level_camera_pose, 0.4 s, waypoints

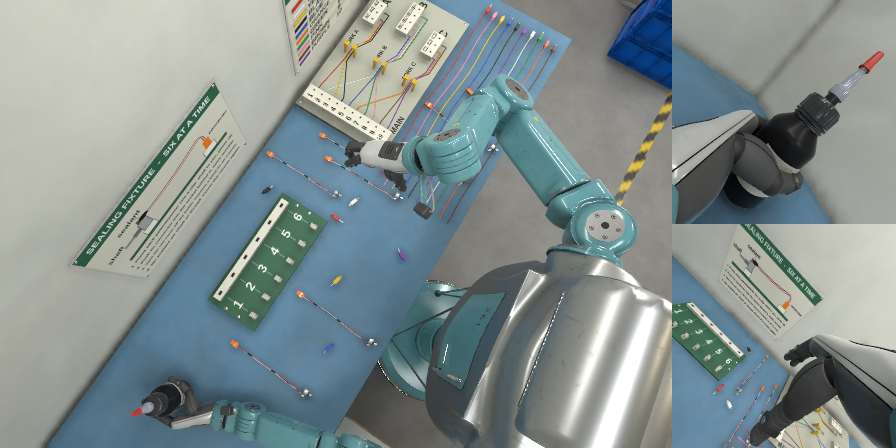R 77 797 265, 0 100 0, -88 0 47, 96, tips 15 -12 123, 21 106 124, 4 106 125. L -415 1073 -184, -67 5 74, 74 0 68, 49, tips 15 -22 124, 20 -97 126, 4 -75 126. Base. Camera 1139, 0 98 20, 100 0 0
R519699316500600500412500547096t500500500i500500500m500500500 L396768204433505574574500568049t500500500i500500500m500500500 B500500500

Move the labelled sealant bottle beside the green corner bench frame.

L396769204433506574575501567034t502487498i500504501m500508498
